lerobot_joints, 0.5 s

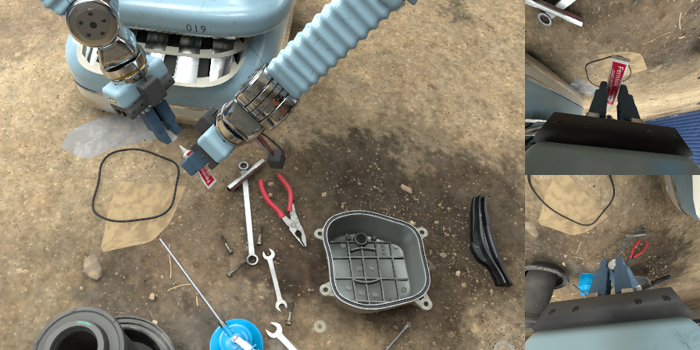R joints -11 54 20 122 84 -19 -125, 406 84 195, 13 35 -93, -88 47 5, 13. L joints 42 53 32 122 141 -17 86, 427 134 150, 3 -57 -82, 93 -29 23, 22. Torso joints 20. Camera 880 337 844, -54 -10 -84, -18 98 0
{"right_j1.pos": -11.3, "right_j2.pos": 53.8, "right_j3.pos": 20.2, "right_j4.pos": 122.3, "right_j5.pos": 83.9, "right_j6.pos": -18.6, "right_j7.pos": -125.0, "right_grip.pos": 14, "left_j1.pos": 42.1, "left_j2.pos": 53.2, "left_j3.pos": 31.5, "left_j4.pos": 121.7, "left_j5.pos": 140.9, "left_j6.pos": -17.1, "left_j7.pos": 85.9, "left_grip.pos": 23, "t1.pos": 20.4}

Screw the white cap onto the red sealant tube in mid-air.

{"right_j1.pos": -11.3, "right_j2.pos": 57.3, "right_j3.pos": 20.0, "right_j4.pos": 122.1, "right_j5.pos": 68.7, "right_j6.pos": -20.2, "right_j7.pos": -109.6, "right_grip.pos": 11, "left_j1.pos": 42.1, "left_j2.pos": 53.2, "left_j3.pos": 31.5, "left_j4.pos": 121.7, "left_j5.pos": 140.9, "left_j6.pos": -17.1, "left_j7.pos": 85.9, "left_grip.pos": 20, "t1.pos": 20.7}
